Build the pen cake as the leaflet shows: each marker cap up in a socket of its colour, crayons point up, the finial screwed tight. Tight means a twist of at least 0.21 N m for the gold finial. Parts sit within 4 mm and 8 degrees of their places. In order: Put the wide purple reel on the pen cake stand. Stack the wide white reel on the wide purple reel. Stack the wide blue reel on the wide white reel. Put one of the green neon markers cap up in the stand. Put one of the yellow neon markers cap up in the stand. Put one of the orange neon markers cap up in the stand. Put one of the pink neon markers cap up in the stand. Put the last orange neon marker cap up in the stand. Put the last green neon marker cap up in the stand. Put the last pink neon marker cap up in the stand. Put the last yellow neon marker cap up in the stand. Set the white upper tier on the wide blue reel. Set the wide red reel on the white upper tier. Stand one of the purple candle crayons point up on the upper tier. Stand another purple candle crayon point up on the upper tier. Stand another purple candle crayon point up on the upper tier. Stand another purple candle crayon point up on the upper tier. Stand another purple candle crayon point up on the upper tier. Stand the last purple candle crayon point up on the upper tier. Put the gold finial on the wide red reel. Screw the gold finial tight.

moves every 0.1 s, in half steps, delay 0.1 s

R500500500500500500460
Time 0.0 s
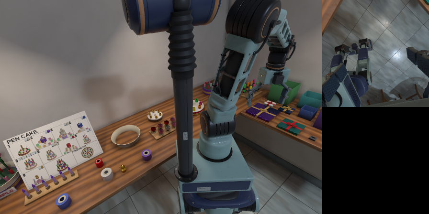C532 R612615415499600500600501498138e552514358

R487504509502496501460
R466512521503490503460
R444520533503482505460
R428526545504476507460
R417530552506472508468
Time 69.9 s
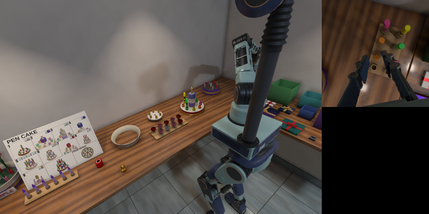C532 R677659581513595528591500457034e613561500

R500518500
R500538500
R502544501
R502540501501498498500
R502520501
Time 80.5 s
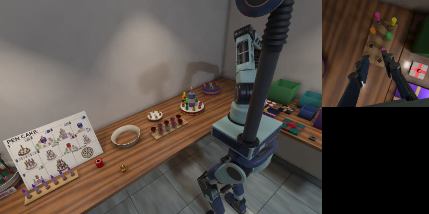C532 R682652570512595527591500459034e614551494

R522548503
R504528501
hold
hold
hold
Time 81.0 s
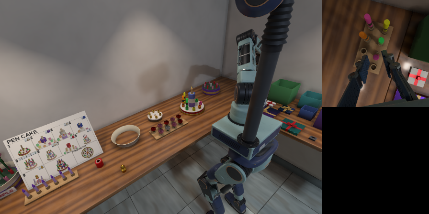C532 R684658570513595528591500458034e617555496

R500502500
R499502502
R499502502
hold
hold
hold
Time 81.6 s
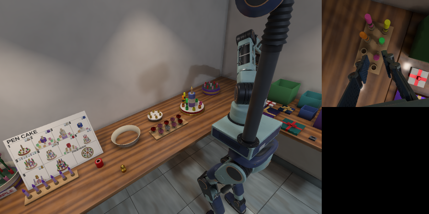C532 R684659570513595528591500458034e617555496

R500520500
R500538500502502501500
R502546501
R502536501
R500520500
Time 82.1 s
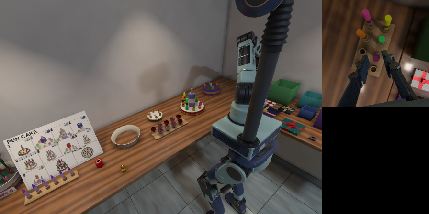C532 R685667570513595528590500457034e619559498

R500506500
hold
R500500500500500500472
hold
hold
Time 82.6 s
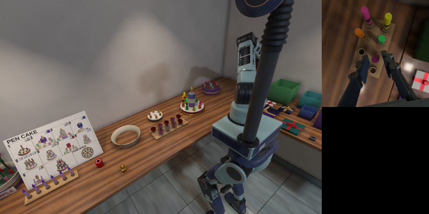C532 R685668570513595528590500457025e619559498

hold
hold
hold
hold
hold
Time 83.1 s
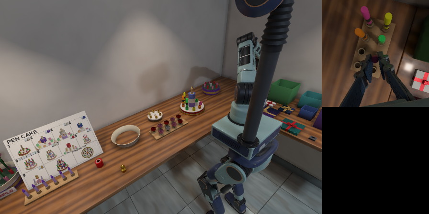C532 R685668570513595528590500457015e619559498

hold
hold
hold
R500498500
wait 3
R500476500
R494454498
R468444496500496500500e466464488
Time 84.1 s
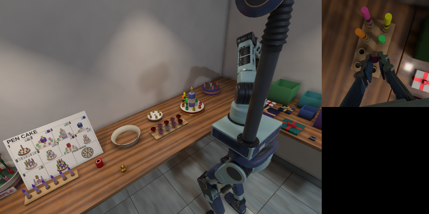C532 R684664570513595528590501457015e618556497

R437454495500492500500
R410472493498488499500
R399486490498486499500
R394494491500486500500
R392494492499486502500
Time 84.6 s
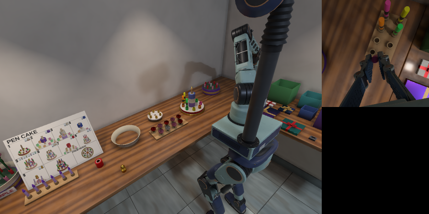C532 R663656568511595530594500466015e603543490

R392494492498486501500
R392496492498486501500
R392496492500486500500
R394494491500486500500
R392494490499486502500
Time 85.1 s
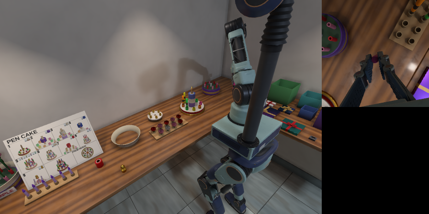C532 R634654566507595531598500479015e590535482

R392494492499486502500
R392494492499486502500
R394496493498486499500e451490477
R392494492500486500500e449492476
R394494491500488500500
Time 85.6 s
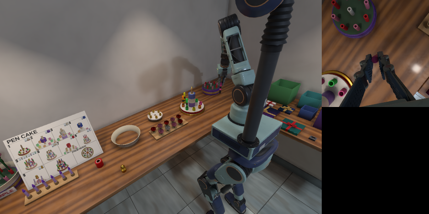C532 R604652563503595531600500492015e577531475

R394494491499486502500
R392494492499486502500
R394496493499486502500
R392496492500486500500
R392494492500486500500
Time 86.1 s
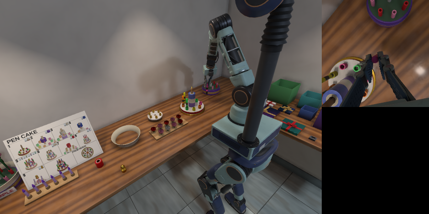C532 R574651560498595531600500505015e566530469

R392494492499486502500
R394496491499486502500
R402502491500486500500
R433516494
R465530498499496502500
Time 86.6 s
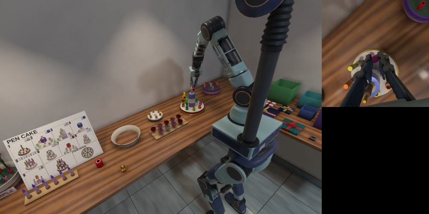C532 R547651558495595531598500517015e556533465

R487522500
hold
hold
hold
R500508500
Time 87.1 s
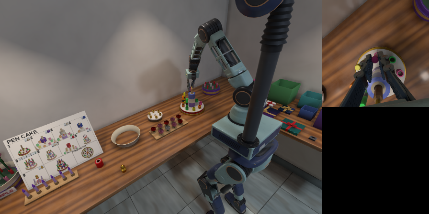C532 R544654557494595530598501518015e556534467

R498514499502500499500
R498516501
R498516499
R500520500
R500524500
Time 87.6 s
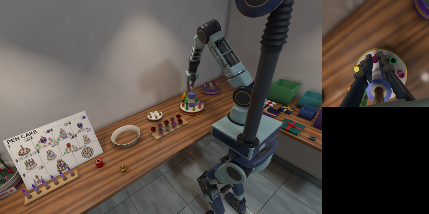C532 R544658557494595531598500518015e555535469

R500526500
R500524500
R500514500
hold
hold
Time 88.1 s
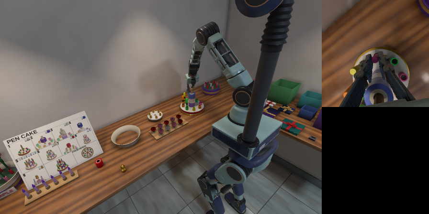C532 R544663558494595531598500518015e554537471

R501502498500500500514
hold
hold
hold
hold
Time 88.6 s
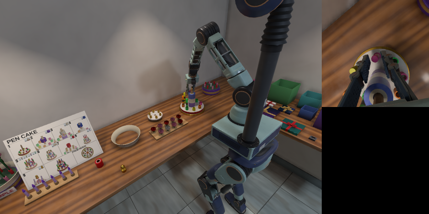C532 R544664557494595532598500518029e555537471

hold
hold
R499474502
R502446501e500480473
R516422503500502500500
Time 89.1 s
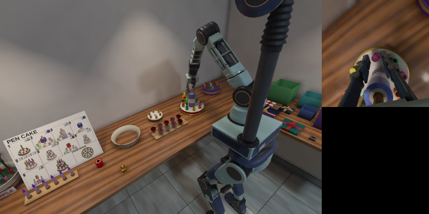C532 R544660558494595532598500518029e555535468

R532414506500504500505
R561430512500508500500
R586454520498510499500
R598476522498512499500
R604492523500514500500
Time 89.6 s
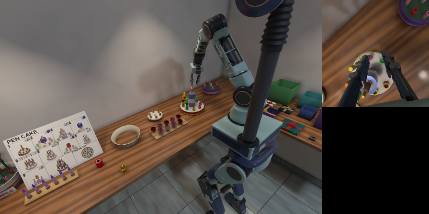C532 R559642561496595532599500512034e563529465

R602502521500514500500
R606508522500512500500
R602512521500512500500
R604512521501514498500
R606512522501514498500e527518535
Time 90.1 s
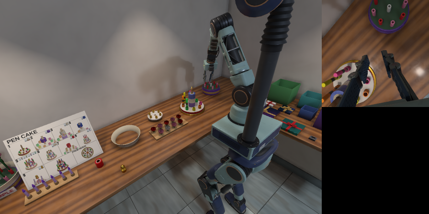C532 R587643567499595532600501500034e573530473

R604510521500512500500e529520536
R605512519500514500500e535520538
R602510521500514500500
R604512521501514498500
R606512522501512498500
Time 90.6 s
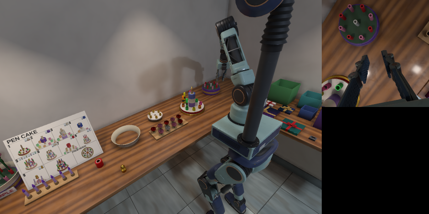C532 R616646573503595531599501487034e583536483

R602510521500512500500
R604510521500514500500
R602512521501514498500
R602510521501512498500
R606510522501512498500
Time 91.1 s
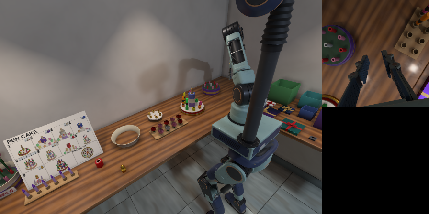C532 R645650579507595529597500475034e597546493

R606512522502514501500
R602512521502514501500
R602510521501512498500e557560526
R600512522501512498500e559568524
R598516522502512499500
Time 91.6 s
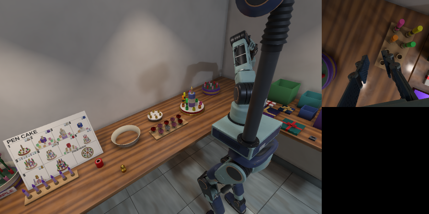C532 R673653585511595528593500463034e614563501

R571524513502510499500
R541528508
R517520507502502499500
hold
hold
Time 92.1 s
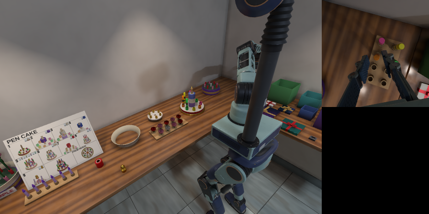C532 R687659588512595528591501458034e623573503

hold
R498520499
R498540499
R500546500
R500536500
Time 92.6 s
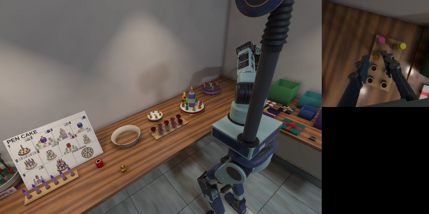C532 R687664588513595528591500458034e623575504

R500520500
R500506500
hold
R500500500500500500472
hold
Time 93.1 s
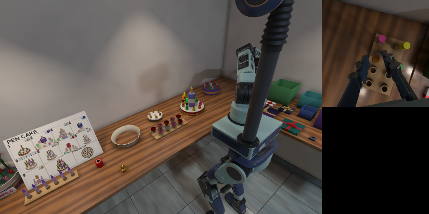C532 R687668588513595528591500458034e623576504

hold
hold
hold
hold
hold
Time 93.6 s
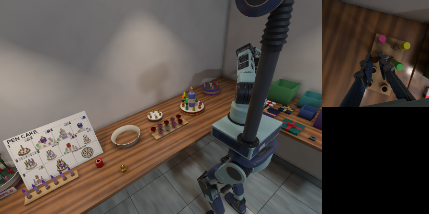C532 R687668588513595528591500458015e623576504

hold
R500476500
R495452496
R469444484498496499500
R442454472498492499500
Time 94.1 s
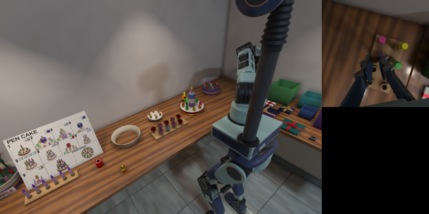C532 R686661587513595528591500458015e620569502

R417470462500490500500
R405486456500488500500e428422474
R401496453498486501500
R399496453498486501500
R401494453498486501500
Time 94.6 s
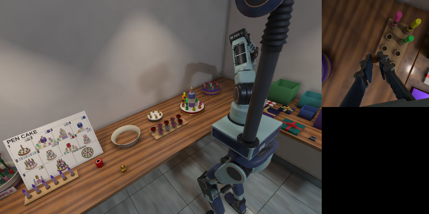C532 R662655576510595530595500468015e603547494

R403494454498486501500
R401496455498486501500
R399496453498486501500
R403496454498486499500
R403496456498486501500
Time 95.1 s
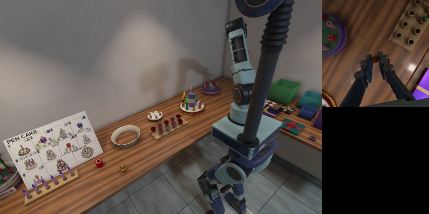C532 R635654563506595531598500481015e591534481

R403494456498486501500e460468454
R403494454499486502500e462470453
R401494453500486500500e467470450
R401494455498486499500e471474451
R403496456498486501500e472478454
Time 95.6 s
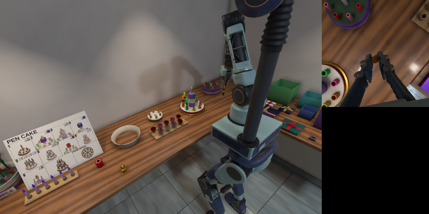C532 R608652550503595532600499494015e582525467

R401496453499486502500
R403494454499486502500
R401494455499486502500
R401496455498486501500
R403496454498486499500
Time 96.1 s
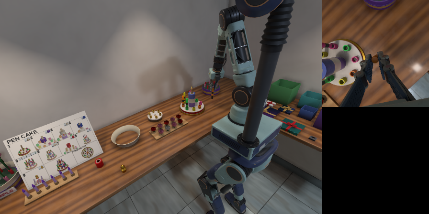C532 R581651537498595531600500508015e575520454

R405496456500486500500
R412502459499488502500
R438516471499492502500
R469528484499496502500
R489522495
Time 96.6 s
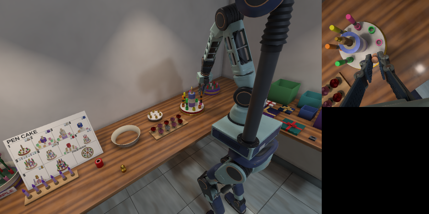C532 R560653527495595531598499518015e569520448

hold
hold
R500500500
hold
R499504502
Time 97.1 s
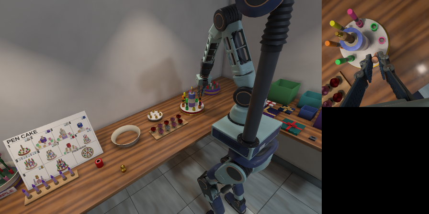C532 R559655526494595530598500518015e569520449

R499508504
R499514504
R499516502501498502500
R500520500
R501524498500500500500
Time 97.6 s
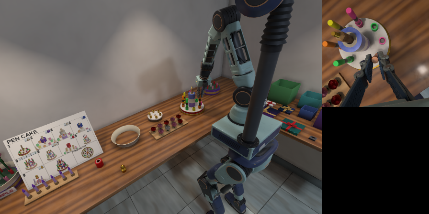C532 R559658527493595531598501519015e570521453

R500528500
R500526500
R500516500
hold
hold
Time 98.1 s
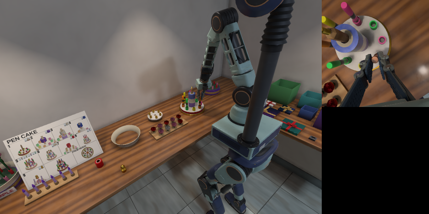C532 R559663527494595531598501518015e569523457

R501504498498500499514
hold
hold
hold
hold
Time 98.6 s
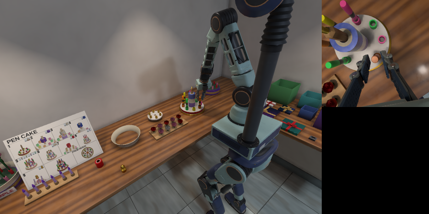C532 R559664527494595530598500518029e569523458

hold
R499474502
R502446501
R511424504500502500500
R528416511500504500505
R556432521500508500500
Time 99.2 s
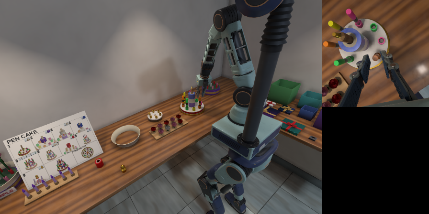C532 R561651528494595531598501517029e573518446

R581454529500510500500
R594474535500512500500
R600490537500514500500e509506526
R600504535499514498500e503510537
R598508536501512498500e507512544
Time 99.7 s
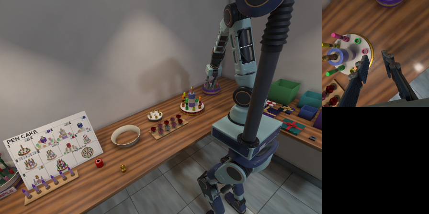C532 R584642536496595531600502507034e579518449

R600510535501514498500e512516550
R600512535501514498500e516518551
R598512536501512498500e520520552
R600510535500512500500e522522553
R598510534500514500500
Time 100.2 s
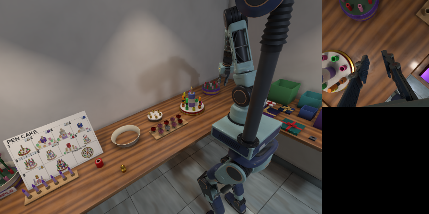C532 R611645546501595531600501495034e583523464

R600512535501514498500
R598512536501514498500
R600510537502514499500
R598510534502512499500
R598510534501512498500
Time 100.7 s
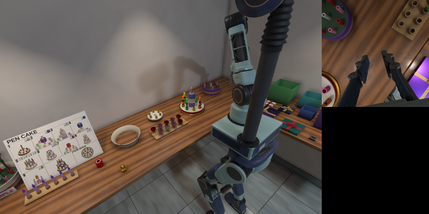C532 R638648556505595530598501482034e593532479

R598510534500514500500
R598510536502514499500
R598510536502512499500
R598512536501514498500e545556543
R598512536501514498500e548560542
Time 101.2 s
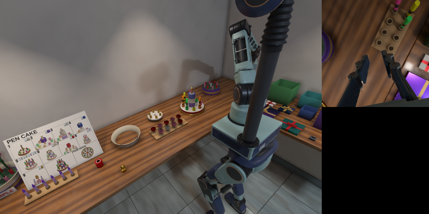C532 R665651566508595529596501470034e606545492

R598510536502512499500e556562536
R598512534502512499500
R591516532502512499500
R570524525502510499500
R542528515502506499500
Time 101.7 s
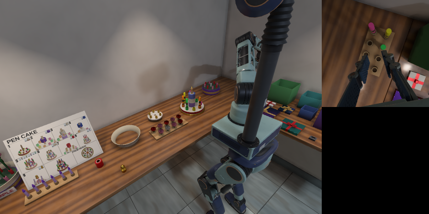C532 R691655576511595528591501460034e622564499

R517518507
hold
hold
R498500501
hold
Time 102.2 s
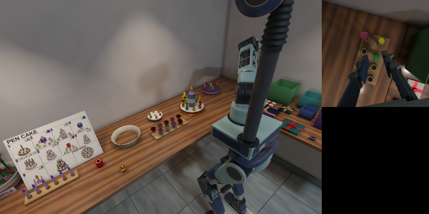C532 R694658577512595529591501458034e624566500

hold
R500520500
R500540500498502499500
R500548500
R499538502
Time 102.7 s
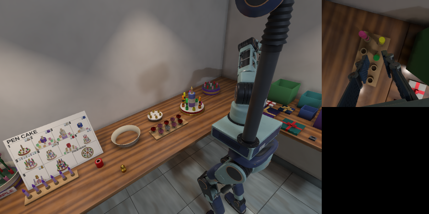C532 R694664577513595528590500457034e624570501

R502522501
hold
hold
R498498499501500498472
hold
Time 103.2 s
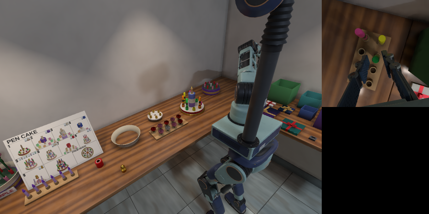C532 R694668577513595528590500457034e624571502

R500500500500500500500
hold
hold
hold
hold
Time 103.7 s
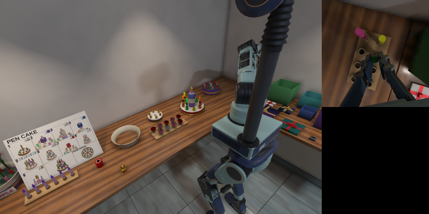C532 R694668577513595528590500457015e624571502

hold
R500478500
R494454498
R468444494500496500500
R438454490500492500500
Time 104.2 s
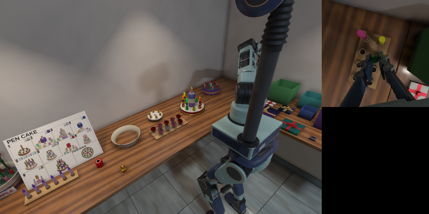C532 R694663577513595528590500457015e623568501

R414470486498488499500e435442488
R401486482498486501500
R395494482498486501500
R395496482498486501500
R396496483498486501500
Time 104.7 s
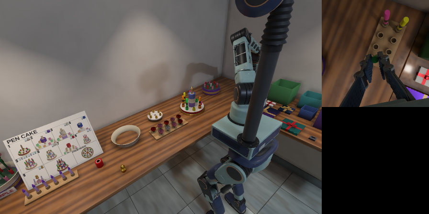C532 R668655573510595530595500469015e604549495

R393496482499486502500
R393494482500486500500
R396494483498486499500
R394494484498486501500e448472472
R398494484499488502500e451476470
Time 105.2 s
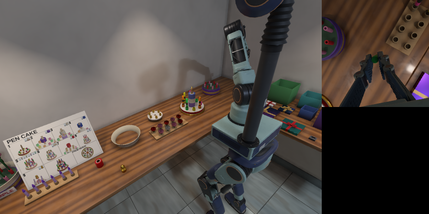C532 R639654567507595531598499482015e590538486

R396496483499486502500
R395494482499486502500
R395494482498486501500
R395496482498486499500
R395496482500486500500
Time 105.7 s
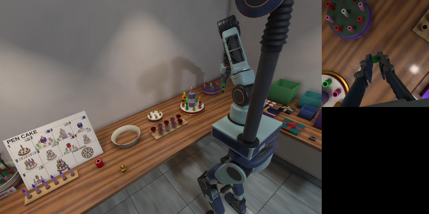C532 R610652562502595531600500494015e578532476

R396494483500486500500
R395494482499486502500
R396494485499486502500
R394496484499486502500
R395494482500486500500e458498473
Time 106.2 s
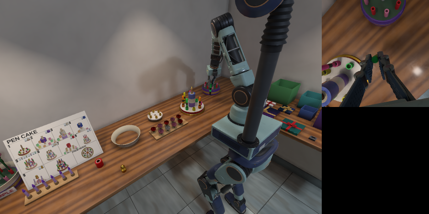C532 R581651557498595531600500508015e568529468

R396496483500486500500e458500475
R402502485499486502500
R436518491
R468528494500496500500
R490522497
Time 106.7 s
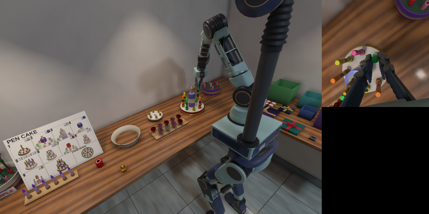C532 R558653553495595530598500518015e560530464

hold
hold
hold
R498504501499500502500
R497508503499500504500
